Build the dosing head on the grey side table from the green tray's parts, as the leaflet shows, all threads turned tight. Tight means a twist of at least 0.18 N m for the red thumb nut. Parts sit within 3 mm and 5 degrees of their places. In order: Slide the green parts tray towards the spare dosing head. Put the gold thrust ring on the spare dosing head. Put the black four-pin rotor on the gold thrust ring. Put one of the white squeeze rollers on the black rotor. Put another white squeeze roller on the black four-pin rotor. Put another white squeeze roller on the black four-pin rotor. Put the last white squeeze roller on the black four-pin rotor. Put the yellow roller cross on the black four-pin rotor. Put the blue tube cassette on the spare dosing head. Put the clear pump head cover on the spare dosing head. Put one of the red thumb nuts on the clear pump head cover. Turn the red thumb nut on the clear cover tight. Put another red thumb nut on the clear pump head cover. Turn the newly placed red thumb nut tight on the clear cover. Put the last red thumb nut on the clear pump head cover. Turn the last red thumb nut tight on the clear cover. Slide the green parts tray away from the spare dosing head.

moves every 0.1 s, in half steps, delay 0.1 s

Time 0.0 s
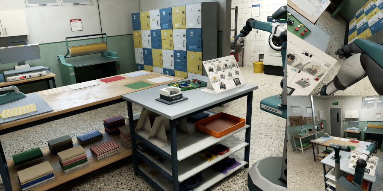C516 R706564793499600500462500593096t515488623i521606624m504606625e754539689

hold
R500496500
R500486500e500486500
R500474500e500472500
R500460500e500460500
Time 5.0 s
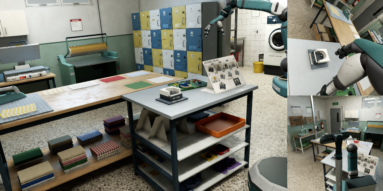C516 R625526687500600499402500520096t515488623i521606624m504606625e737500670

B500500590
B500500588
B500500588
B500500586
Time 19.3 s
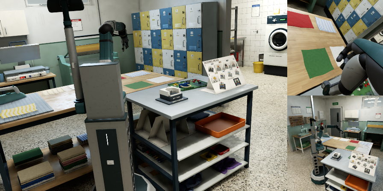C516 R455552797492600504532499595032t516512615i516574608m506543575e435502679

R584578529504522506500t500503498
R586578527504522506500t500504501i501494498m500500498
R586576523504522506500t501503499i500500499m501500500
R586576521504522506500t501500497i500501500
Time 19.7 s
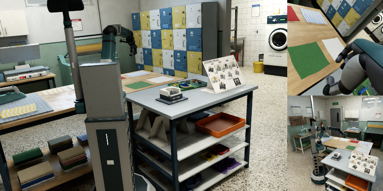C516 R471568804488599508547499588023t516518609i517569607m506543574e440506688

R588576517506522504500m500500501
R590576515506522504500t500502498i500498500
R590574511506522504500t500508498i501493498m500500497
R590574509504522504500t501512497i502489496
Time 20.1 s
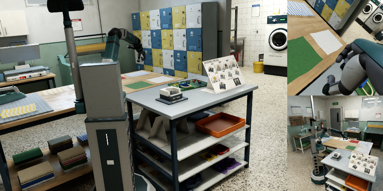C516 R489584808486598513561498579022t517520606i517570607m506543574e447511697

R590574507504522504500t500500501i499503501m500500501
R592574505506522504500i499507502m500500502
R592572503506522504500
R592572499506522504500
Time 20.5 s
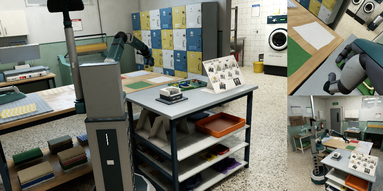C516 R507599811484597518572499569019t517523606i517570607m506543574e456518705

R592572497506520504500t500499500
R592572493506520504500
R592570491506520504500
R592570489506520504500
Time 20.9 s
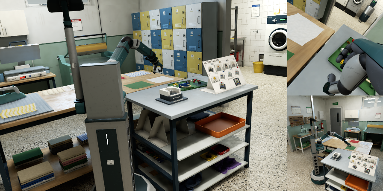C516 R526614811484596524582499557021t517522606i517572607m506543574e466528711

R590568487506520504500
R584562485504518504500
R570552486504514502500
R558544488504512502500
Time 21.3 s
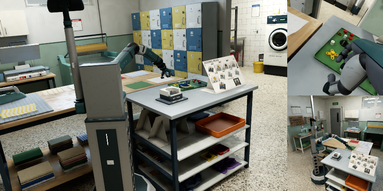C516 R543628809485594529589500546021t517522606i517572607m506543574e476540715

R546532488504510500500
R534524492502508500500
R518512494502504500500
hold
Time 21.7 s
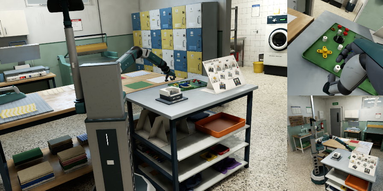C516 R552634807486594532592500540021t517522606i517572607m506543574e481548716

hold
hold
R502506504496496498500
R504514508492490496500
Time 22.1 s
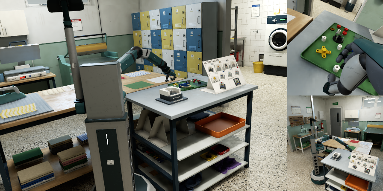C516 R552634807486594532592500540021t517522606i517572607m506543574e481548716

R504520512488484494500
R504522514488482492500
R504522514488482492500
R506522512488482492500
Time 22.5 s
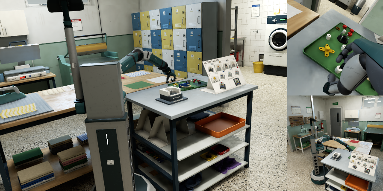C516 R553638809487597523587499550021t517522606i517572607m506543574e483554718

R506520512488482492500
R504520510490484494500
R502520510492486494500
R502524508494490496500
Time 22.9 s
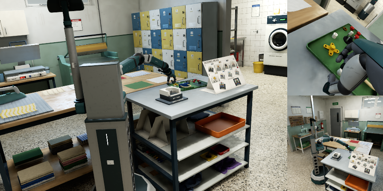C516 R554643811490599513580500560021t517522606i517572607m506543574e484562720

R502528506496494498500
R502528502498496498500
R500524500
R500518500
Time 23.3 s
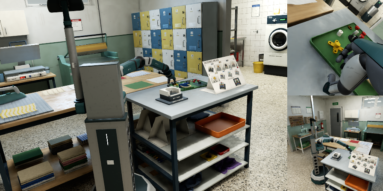C516 R555648812492599510577500564021t517522606i517572607m506543574e485568721

hold
hold
hold
hold
R496500498
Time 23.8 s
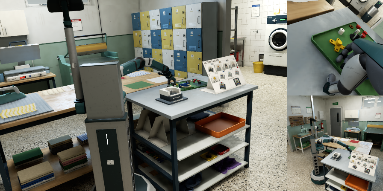C516 R555650812492599510577500564021t517522606i517572607m506543574e485570722

R492502494
R486500492
R484500490
R482500488
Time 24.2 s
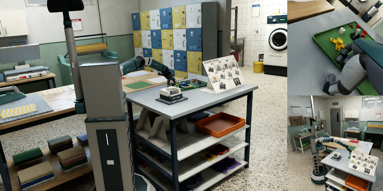C516 R553650811492599510577500564021t517522606i517572607m506543574e484567721

R478502486500498500500
R472500482
R470500480i500498500
R468500478498498500500
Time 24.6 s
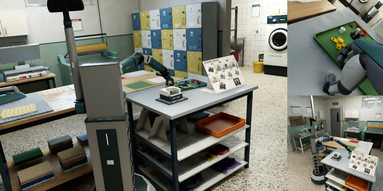C516 R549650808492599511577499564022t517522606i517573608m506543574e483560720

R466500478i500498500
R462500476500498500500
R458500474500498500500
R454500470i500498500
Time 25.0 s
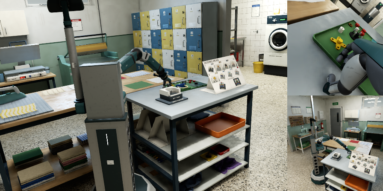C516 R542650803492599510576500565021t517522606i517573608m506543574e480551719

R452500470498498500500
R450500468498496500500
R448500466
R448500466500496500500
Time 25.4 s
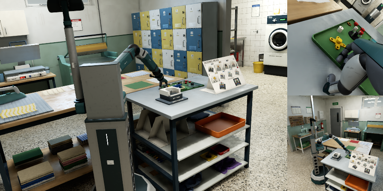C516 R532650797491599510574500567021t517522606i517572608m506543574e476543716

R450500468
R456500472
R462500476498498502500
R466500480i500499499
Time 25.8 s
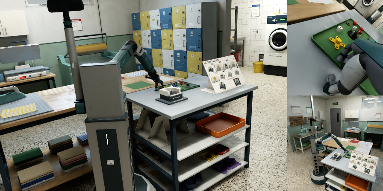C516 R522650790491599510573499568021t517522606i517572608m506543574e472535713

R470500482500498500500
R476500486500498500500
R484500490
R492500496
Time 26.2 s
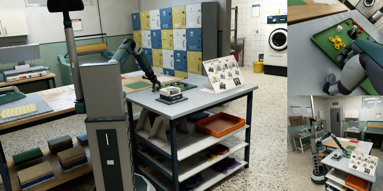C516 R516650786491599510572500569021t517522606i517572607m506543574e470532712

hold
hold
Ri500499500
Ri500500501
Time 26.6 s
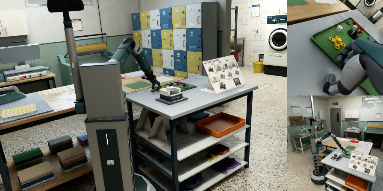C516 R515650786490599510572500570021t517522606i517572607m506543574e469531712

hold
hold
R494500496500498500500
R488500490
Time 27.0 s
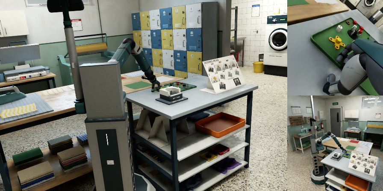C516 R515650786490599510572500570021t517522606i517572608m506543574e469531712

R482500486500498500500i500500499
R478500484500498500500
R472500482
R468500478500498500500i500498499
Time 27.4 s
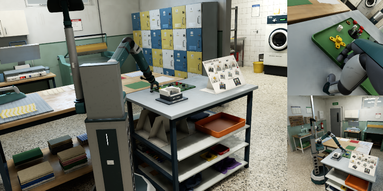C516 R512650783491599509571500571022t517522606i516574608m506543574e468529711

R462500476500496500500i500497499
R458500472500496500500
R454498470500496500500i500497499
R450500466500496500500i500497499
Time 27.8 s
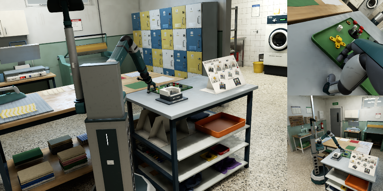C516 R504650778490599509569500572022t517522606i516573608m506543574e465526709

R448500464500494500500i500497499
R444500462500494500500
R444500462500494500500
R446500462500494500500i500497500
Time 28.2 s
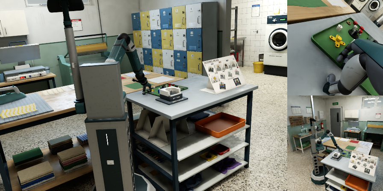C516 R493650770490599509566499575021t517522606i517572607m506543574e461522706

R450500466498494500500
R452498468498494500500
R456500470500494500500
R458500472500496500500i500499500
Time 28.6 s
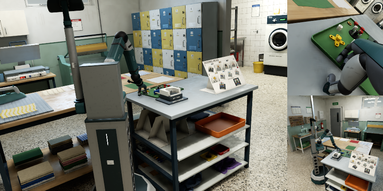C516 R483650763490599508563500578021t517522606i517571608m506543574e457518704

R462500476500496502500
R466500478500496502500
R470500480500496500500i500499499
R474500482498496500500
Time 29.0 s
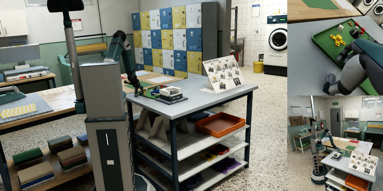C516 R476650758490599509561500579021t516522606i517572608m506543574e454516702

R478500486498496500500
R482500488500496500500
R484500490
R488500494
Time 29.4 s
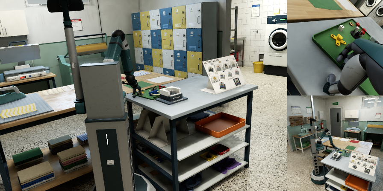C516 R472650754489599508559500581021t516522606i517572607m506543574e452515701

R496498498
R500496502
R502496502
hold
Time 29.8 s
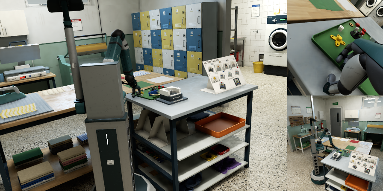C516 R471650754489599508559500581020t516522606i517571607m506543574e451514701

Ri500501501
hold
R500496500
R500484502
R504470508
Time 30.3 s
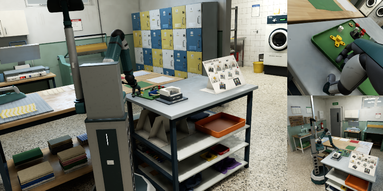C516 R471649754489599508559500581021t516522606i517572608m506543574e451514701

R516466528500498498500
R530468550498496496500
R542476572498496496500
R551482582496496496500
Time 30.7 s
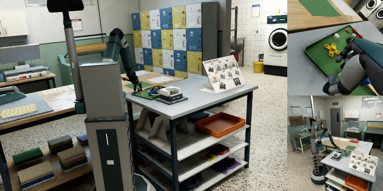C516 R475643762491599507557500582021t516522606i517572608m506543574e450512697

R557488588496494496500
R559490590498494494500
R561492590498496494500
R563490590498496494500
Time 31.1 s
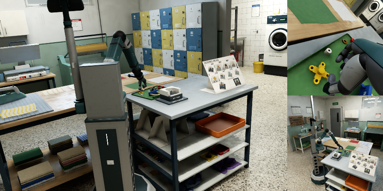C516 R487640780494600504554500584021t516522606i517572608m506543574e453516703

R565490588498496494500
R563492586498496494500
R561492582498496496500
R556492574498496496500
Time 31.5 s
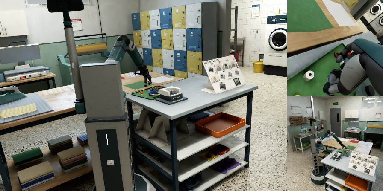C516 R500638798496600501551501586021t516522606i517572608m506543574e459525712

R548492562500496496500
R540494552500496496500
R532496540
R524498528
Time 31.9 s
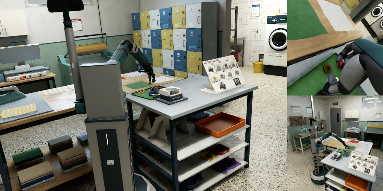C516 R509637811499600500549501587021t516522606i517572608m506543574e463535719

R512498514502500498500
R504498504
hold
hold
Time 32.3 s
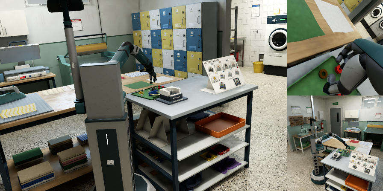C516 R511637813500600500549500587021t516522606i517572608m506543574e465538720

R502518500
R502534502
R502544502
R502542502
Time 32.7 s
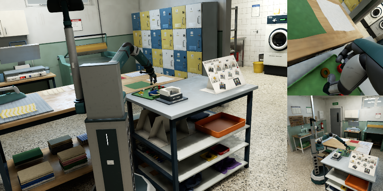C516 R512641814500600500549500587021t516522606i517572608m506543574e465540721

R502536500
R502530500
R500524500
R500518500
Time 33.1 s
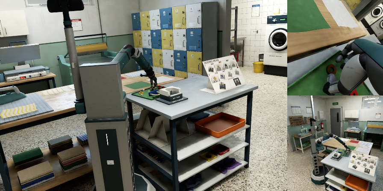C516 R512649814500600500549500587021t516522606i517572608m506543574e467544724

R500510500
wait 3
R500502500
hold
R498502500
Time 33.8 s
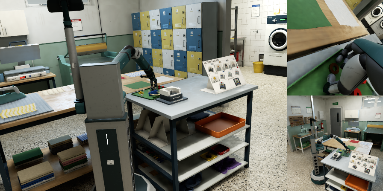C516 R512651814500600501549500587021t516522606i517572608m506543574e467546724

hold
Ri500501500
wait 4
Rt501505500i500496500
Ri500495500
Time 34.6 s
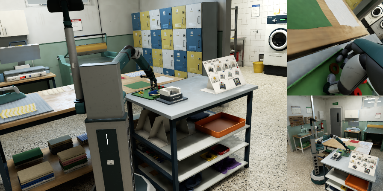C516 R512651814500600501549500587021t516522606i517572607m506543574e467546724

hold
Rt500502500i500495500
Ri501495500
Rt500502500
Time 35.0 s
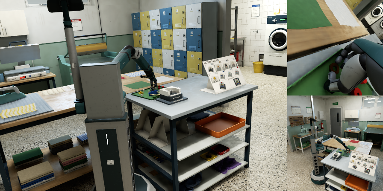C516 R512651814500600501549500587014t517527606i517567607m506543574e467546724

Rt500501500i500500501
Rt500500499i500499499
Rt500502499i500497499m500500497
R502494500
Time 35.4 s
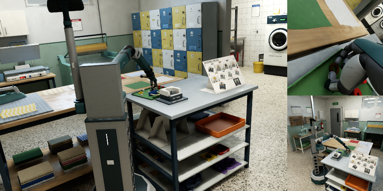C516 R512651814500600500549500587012t517527607i518564608m507543574e467546724

R502482498t501503499i501496499m500500497
R502474498t501503499m500500497
R504470496m500500497
R518464488500504500500i500496499m500500497
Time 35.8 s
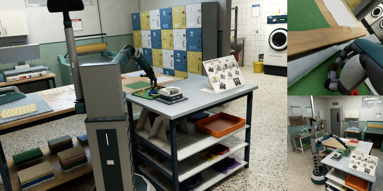C516 R512648814500600500549500587010t518528607i518563607m507544570e467544723

R534460476500506500500m500500497
R554462462502510498500m500500497
R572468448502514498500
R582476435502518498500
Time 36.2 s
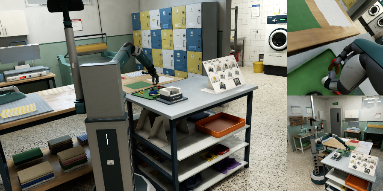C516 R519640809500600501552499585010t518529607i518563608m507544566e468539719

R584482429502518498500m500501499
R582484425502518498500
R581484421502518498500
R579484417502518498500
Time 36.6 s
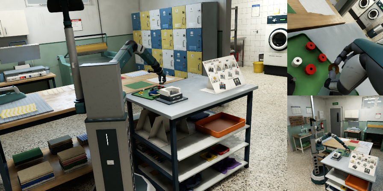C516 R535636796502600503563497578010t518529607i518563608m507544565e474535712

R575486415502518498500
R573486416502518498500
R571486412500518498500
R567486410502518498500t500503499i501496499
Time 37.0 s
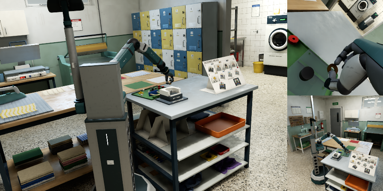C516 R551633779504600504572495569008t518530606i518561607m507545565e479532704

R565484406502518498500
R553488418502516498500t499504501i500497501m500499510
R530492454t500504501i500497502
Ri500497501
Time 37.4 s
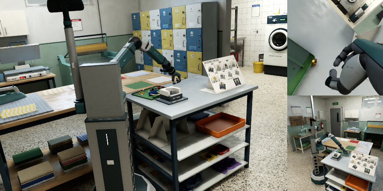C516 R564630761506600505581493559003t518533606i519557607m507544567e482529696

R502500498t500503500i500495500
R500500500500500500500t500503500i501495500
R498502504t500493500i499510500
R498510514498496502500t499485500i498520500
